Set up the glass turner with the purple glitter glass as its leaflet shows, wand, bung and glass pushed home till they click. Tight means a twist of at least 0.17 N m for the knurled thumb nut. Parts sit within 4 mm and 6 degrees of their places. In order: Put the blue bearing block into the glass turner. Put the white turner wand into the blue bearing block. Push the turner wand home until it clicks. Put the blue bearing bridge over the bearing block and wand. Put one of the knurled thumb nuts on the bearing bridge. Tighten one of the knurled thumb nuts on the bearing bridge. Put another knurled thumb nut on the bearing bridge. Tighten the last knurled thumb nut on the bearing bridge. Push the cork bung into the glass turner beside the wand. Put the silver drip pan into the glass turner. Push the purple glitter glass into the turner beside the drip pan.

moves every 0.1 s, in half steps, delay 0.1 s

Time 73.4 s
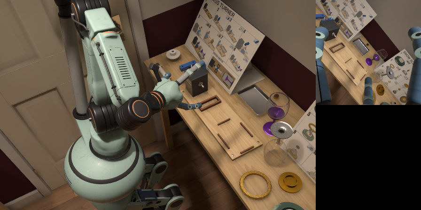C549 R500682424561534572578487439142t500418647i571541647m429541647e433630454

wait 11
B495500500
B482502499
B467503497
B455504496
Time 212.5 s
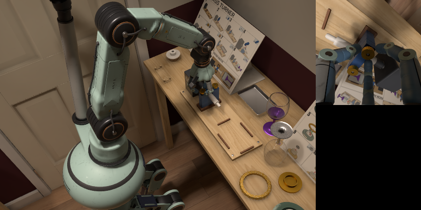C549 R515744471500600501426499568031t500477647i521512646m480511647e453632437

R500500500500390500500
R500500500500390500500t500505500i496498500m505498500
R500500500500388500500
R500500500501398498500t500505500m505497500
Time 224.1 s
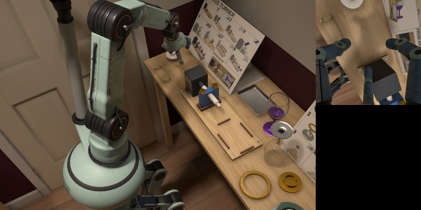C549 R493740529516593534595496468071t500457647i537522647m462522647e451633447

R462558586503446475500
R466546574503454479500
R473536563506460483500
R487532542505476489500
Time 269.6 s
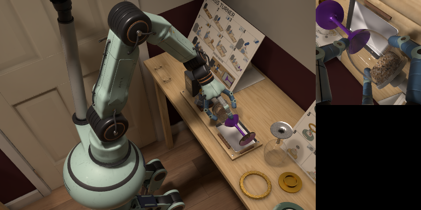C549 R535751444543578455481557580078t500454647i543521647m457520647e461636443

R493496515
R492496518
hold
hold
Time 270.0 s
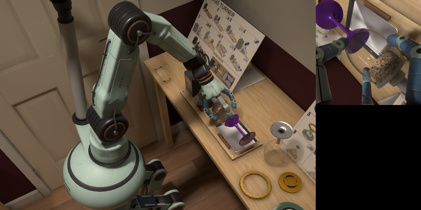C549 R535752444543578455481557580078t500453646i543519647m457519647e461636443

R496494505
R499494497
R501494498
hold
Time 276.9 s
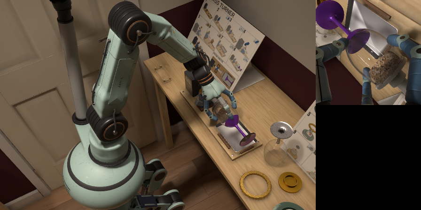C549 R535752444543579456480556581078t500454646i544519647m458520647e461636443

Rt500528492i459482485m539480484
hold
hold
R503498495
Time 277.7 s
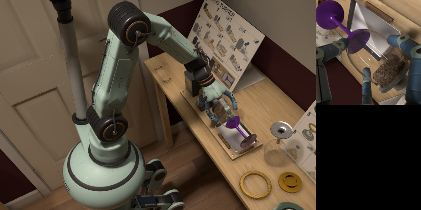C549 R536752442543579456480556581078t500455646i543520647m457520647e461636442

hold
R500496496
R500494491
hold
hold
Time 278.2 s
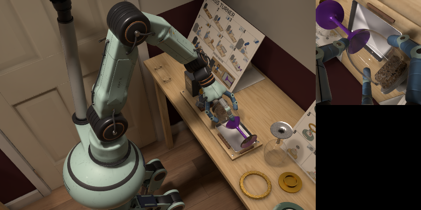C549 R536751441543579456480556581078t500455646i543521647m457520647e461635441

hold
R503502493
R508502488
R509502485
R508500484
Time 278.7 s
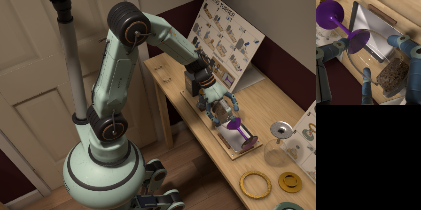C549 R537751439543579456480556581078t500455646i543521647m457520647e461635441

hold
Ri460480484m541481483
R497500505
R495500511
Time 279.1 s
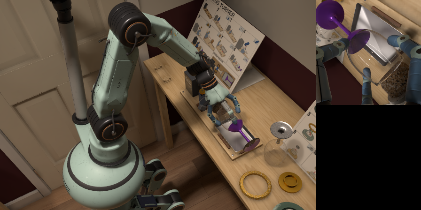C549 R538752438543579456480556581078t500455646i543520647m457520647e461635441

R493498515
R493498515
R493498515
R493500515
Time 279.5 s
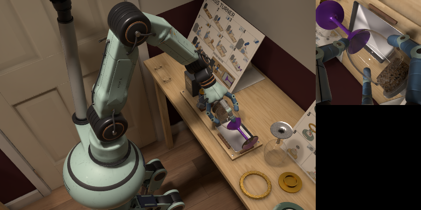C549 R536751441543579456480556581078t500455646i543520647m457520647e461635441

R496500514
R497500507
R498498504
hold
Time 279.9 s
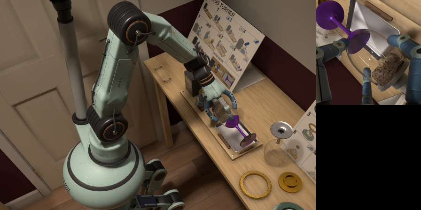C549 R535751443543579456480556581078t500455646i543520647m457520647e461636442

R500500500
hold
hold
hold
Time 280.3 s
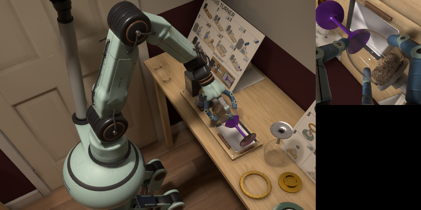C549 R535752443543579456480556581078t500455646i543520647m457520647e461636442

R499498502
R497498507
R495500511
R494500513
R494500513
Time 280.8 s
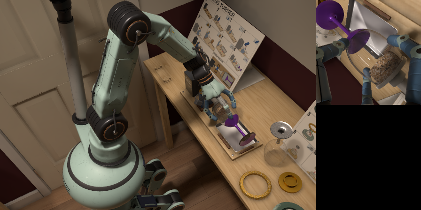C549 R535751444543579455481556580078t500454646i544519647m457519647e461636443

R492500516
R492498516
R492498516t500531491i461485485m539484485
hold
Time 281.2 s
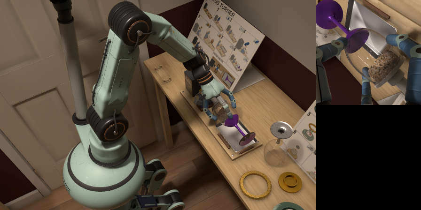C549 R535752445543578455481557580078t500452646i543517647m457517646e461636443

hold
R492498516
R491498520
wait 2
R490496522
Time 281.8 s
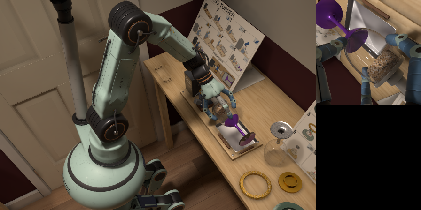C549 R534752445543578455481557580078t500451646i543516646m457516646e461636443

R489496524
hold
hold
R496498509
R501498498
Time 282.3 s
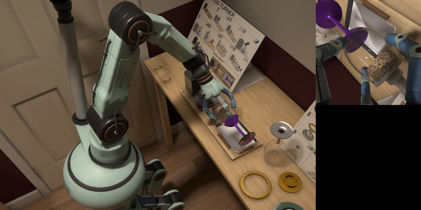C549 R534752445543578455481557580078t500450646i543516646m457516646e461636443

R499496497
hold
Rt500529492i461483485m540482484
hold
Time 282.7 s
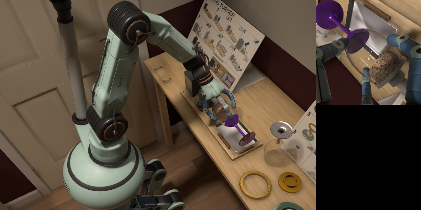C549 R535752444543579456480556580078t500454646i543519646m457519646e461636443

hold
R499500502
R501500498
R502500496
R502498496
hold
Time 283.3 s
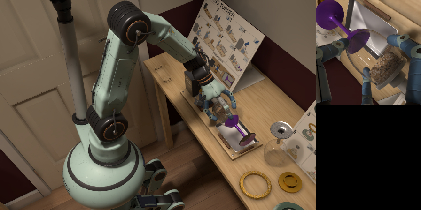C549 R535752444543579456480556581077t500454645i544519646m457519646e461636442

hold
hold
R503500493
R508500484502500501500
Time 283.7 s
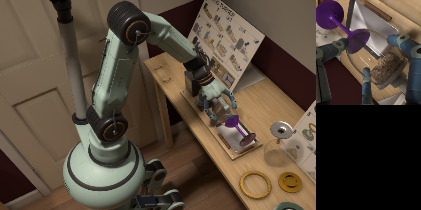C549 R536752442543579456480556581077t500455645i544519646m457519646e461636442

R512500475
R513498471
R515498467
R515500467
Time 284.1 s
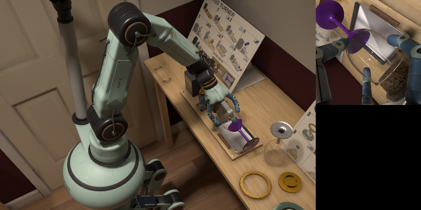C549 R539752436543580457480555581077t500455645i544519646m457519646e461635440

R512500475
R508500484
R504498491
hold
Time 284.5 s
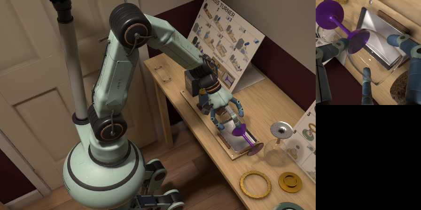C549 R540752432543580457480555581077t500455645i544519646m457519646e462635439

hold
hold
R497500507496500498500
R494498513495500497500
R492498518
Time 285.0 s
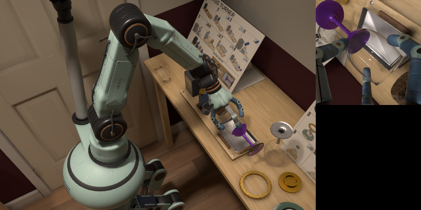C549 R540752433543579456480556580077t500455645i544519646m457519646e462636440

R491498520
R492500518
R492500518
R492500516
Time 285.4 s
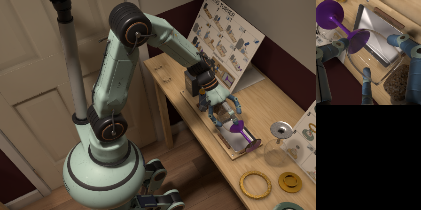C549 R538751438543578455480557580077t500455645i544519646m457519646e462636441

R492498516
R492498516
R493500515
R494500513
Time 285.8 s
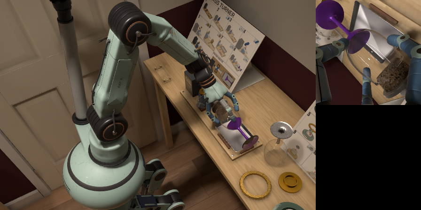C549 R536751441543578455480557580077t500455645i544519646m457519646e461636442

R494500513
R495498511
R497498507
hold
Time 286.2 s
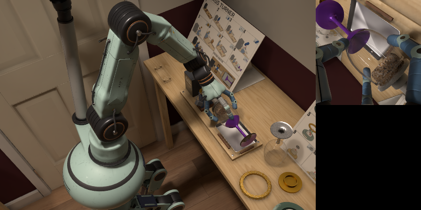C549 R535751443543578455480557580077t500455645i544519646m457519646e461636442

hold
R500500500
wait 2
R498500504
R496500505t500528493i459482485
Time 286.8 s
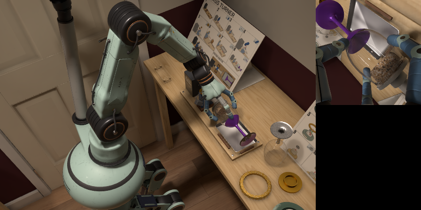C549 R535751444543578455480557580077t500454646i544519646m457519646e461636443

R496500505
R497500507
R497498507
R496498509
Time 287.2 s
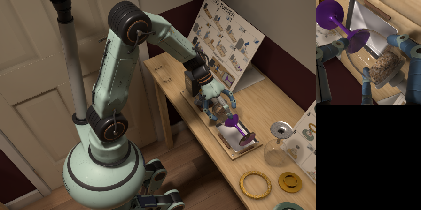C549 R535752444543578455480557580078t500454646i544519646m457519646e461636443

hold
hold
hold
R493496515502500501500
R491496520
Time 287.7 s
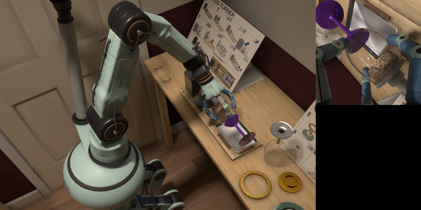C549 R534752445543578455480557580078t500452646i543517647m457517646e461636443

R493496521t500531491i461485486m539485485
hold
hold
R488494525504498500500
R485492533
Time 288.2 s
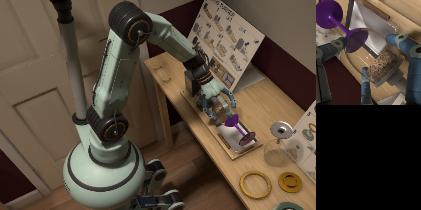C549 R534752445543578454481557580078t500451646i544516647m457516646e461636443

R485492533
hold
hold
hold
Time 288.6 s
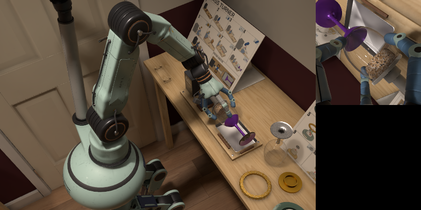C549 R534751446544578455481557580077t500450646i543513647m458513646e461636444

R492494523
R494494517
R496494514
R495494511504500502500
R495494511
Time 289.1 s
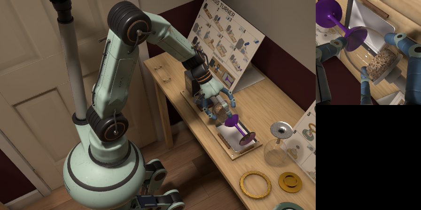C549 R534751446543578456480556580077t500451646i544514647m458514646e461636443

hold
hold
R498496508
R501496503
R500496500
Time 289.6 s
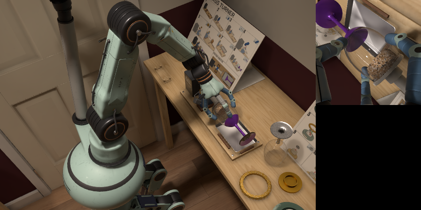C549 R534751445543578456480556580076t500453646i544516647m458516646e461636443

R501498498t500530492i460485485m538485485
hold
Rm539482484
hold
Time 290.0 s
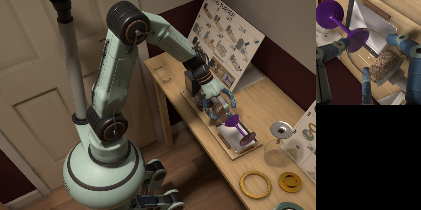C549 R535751445543579456480556581079t500454646i545519647m457519647e460635442

hold
Rt500514497i478491495m521490495
Rt500501500i500500501m500500501
Rt500498500i502501500m498501500
Rt500496500i503502500m497502500
Rt500490500i507506499m492506499
Rt500483500i513512499m487511499
Rt500487501i508510500m490510500
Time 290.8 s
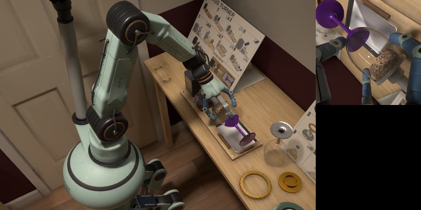C549 R535751445543579456480555581104t500440646i555527647m447527646e460635442

Ri503507500m495507500
hold
Rm501501500
Ri499500500
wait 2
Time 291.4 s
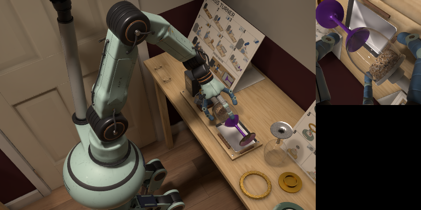C549 R535751445543579456480555581110t500437647i555531647m445531647e460635442

hold
R493484506
R485466513
R476446520
R472432522
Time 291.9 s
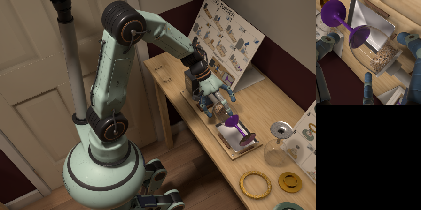C549 R531742448543579457480555581110t500437647i555531647m445531647e455633440

R474422523
R479424521
R483434518
R486448516
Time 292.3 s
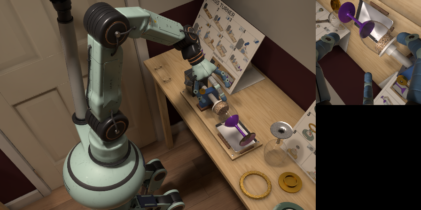C549 R526728452543579457480555581110t500437647i555531647m445531647e445629433

R490462511500500500500
R495476506
R498488504
R499496502
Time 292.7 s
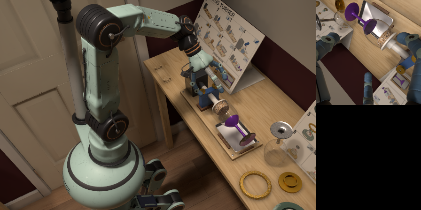C549 R525722454543579457480555581110t500437647i555531647m445531647e442628431

hold
hold
hold
hold
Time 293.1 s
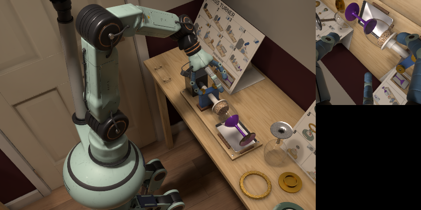C549 R525722454543579457480555581110t500437647i555531647m445531647e442628431

hold
hold
hold
hold
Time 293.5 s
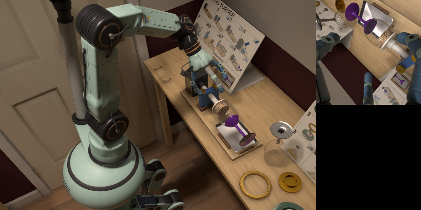C549 R525722454543579457480555581110t500437647i555531647m445531647e442628431

done
